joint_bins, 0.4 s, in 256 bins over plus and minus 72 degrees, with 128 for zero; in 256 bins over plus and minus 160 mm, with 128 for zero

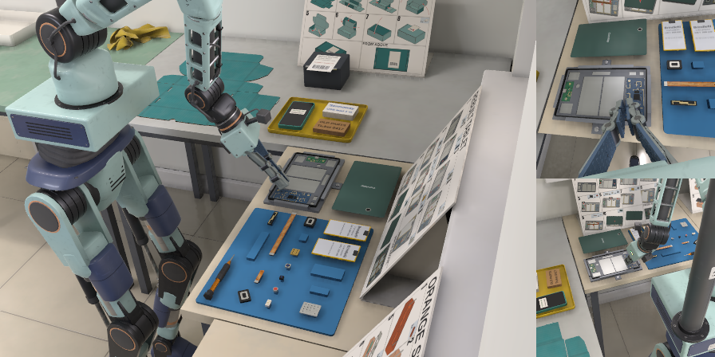R joints 10 56 25 142 16 -48 -32, 420 120 823, 51 15 -85, 29 -96 1, 5. Torso joints 433. Base. Camera 889 -959 1642, -35 75 -57, 93 37 -8

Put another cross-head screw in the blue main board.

130 150 122 133 104 81 133 14 128 128 128 128
